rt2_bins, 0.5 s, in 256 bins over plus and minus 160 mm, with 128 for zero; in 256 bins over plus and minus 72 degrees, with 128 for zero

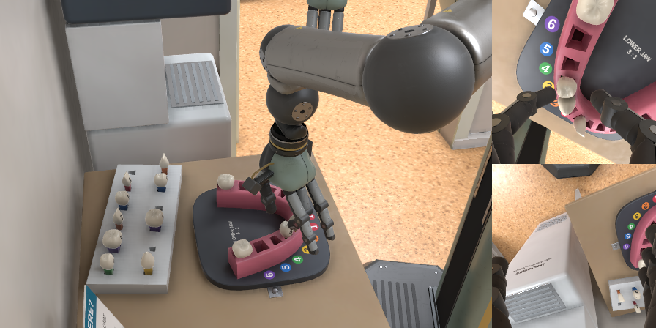R 336 -1 271, 0 0 -100, 0 100 0, 126, tips 0 -75 145, 23 74 147, 0 74 147, -23 74 147. L 381 297 101, 1 0 -100, 77 -64 1, 32, tips 0 25 145, 23 -92 138, 0 -25 146, -23 -88 140. Camera 364 1017 790, 9 -77 -63, -99 -12 2

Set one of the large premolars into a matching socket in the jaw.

0 128 128 128 128 128 128 0 128 128 128 128 128 128 128 128 128 128 128 128 213 113 137 128 128 156 183 128 128 128 128 123 123 128 128 128 128 122 124
